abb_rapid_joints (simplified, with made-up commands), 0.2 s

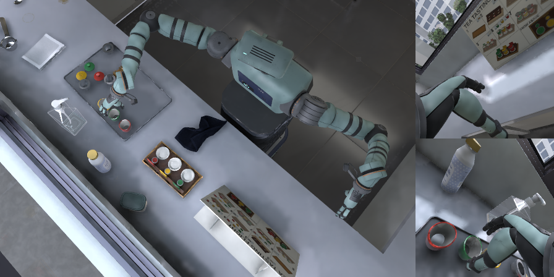R joints 83 88 -69 100 89 -77 83, 591 -403 92, 0 1 -100, 93 -37 -1, 64, tips 13 1 104, 18 78 106, 3 78 105. L joints -35 57 80 124 117 -109 48, 253 562 145, 0 -1 -100, -94 -34 0, 81, tips 13 10 103, 18 -89 104, 3 -89 105. Torso joints 170. Base. Camera 781 306 1479, -26 -22 -94, -68 73 2
T_ROB_R: MoveAbsJ [83.2,88.4,-68.6,99.6,89.1,-76.6,82.6], v10, fine, tool0;
T_ROB_R: g_MoveTo 63.9;
T_ROB_R: Set_thumb [13.0,1.0,104.4];
T_ROB_R: Set_index [17.8,77.5,105.5];
T_ROB_R: Set_middle [3.2,77.5,105.3];
T_ROB_L: MoveAbsJ [-35.0,56.8,80.3,123.6,117.5,-108.9,47.7], v10, fine, tool0;
T_ROB_L: g_MoveTo 80.6;
T_ROB_L: Set_thumb [12.7,10.3,103.3];
T_ROB_L: Set_index [17.8,-89.0,104.3];
T_ROB_L: Set_middle [3.5,-89.5,105.3];
Set_torso [170.0];
Set_base [0.0,0.0,0.0];

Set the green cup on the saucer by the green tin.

T_ROB_R: MoveAbsJ [81.7,90.2,-67.8,97.7,89.3,-73.0,76.8], v150, fine, tool0;
T_ROB_R: g_MoveTo 63.7;
T_ROB_R: Set_thumb [13.0,0.7,104.4];
T_ROB_R: Set_index [17.8,77.2,105.5];
T_ROB_R: Set_middle [3.1,77.3,105.3];
Set_base [0.0,0.1,0.0];
